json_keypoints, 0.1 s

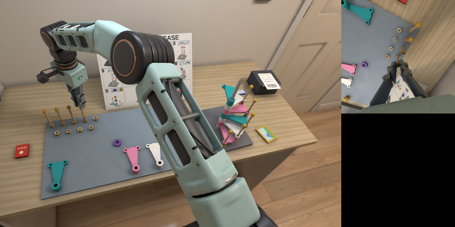R 681 137 125, 0 0 -100, 88 48 0, 13. Base. Camera 62 152 770, 52 -37 -77, -47 -88 10
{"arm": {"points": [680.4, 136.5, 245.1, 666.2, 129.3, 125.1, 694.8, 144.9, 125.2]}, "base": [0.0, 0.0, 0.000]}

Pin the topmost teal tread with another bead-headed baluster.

{"arm": {"points": [675.9, 124.0, 273.9, 663.2, 117.7, 153.9, 688.5, 131.5, 154.0]}, "base": [-0.1, 0.0, 0.000]}
